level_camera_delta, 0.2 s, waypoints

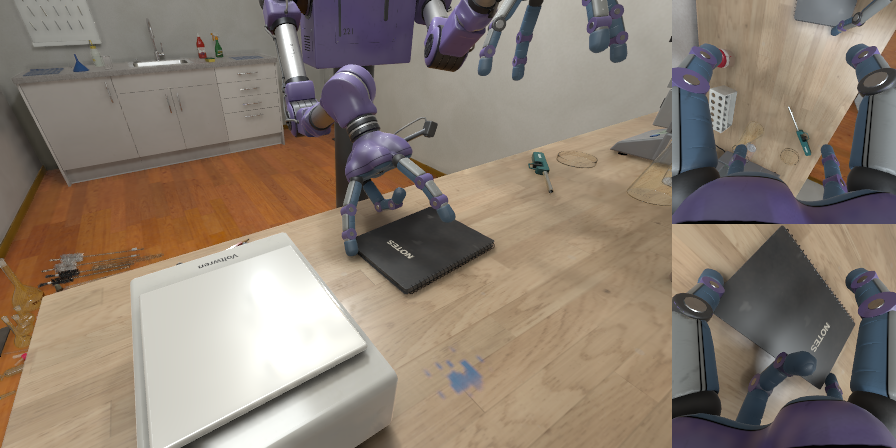R 119 331 505, 36 77 -52, -83 1 -56, 195, tips 0 -109 180, 109 0 179, 0 119 174, 26 0 113. L 366 69 618, 7 95 -31, -100 8 1, 195, tips 0 110 179, 110 0 179, 0 -110 179, -110 0 179. Camera 345, -1 54 84, 100 2 0

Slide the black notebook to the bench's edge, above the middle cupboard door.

R460501525503502504498t500513504i500500500m500484506r500500500 L500500500500500500500
